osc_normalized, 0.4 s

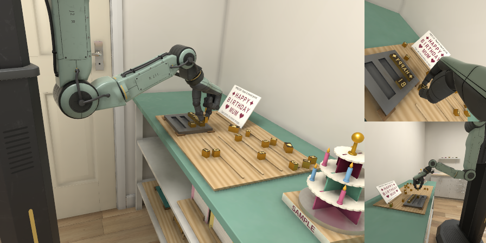R 516 -76 89, 3 -7 -100, 99 -11 4, 2, tips 20 41 148, 21 71 150, 8 54 75, -14 51 67. Base. Camera -246 -674 452, 68 63 -38, 70 -71 6

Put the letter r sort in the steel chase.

[0.047, 0.282, 0.011, -0.032, -0.004, 0.834, 1.00, 0.000, 0.000, 0.000, 0.000, 0.000, 0.000, 0.000, 0.000, 0.000, 0.000, 0.000, 0.000, 0.000, 0.000, 0.000]
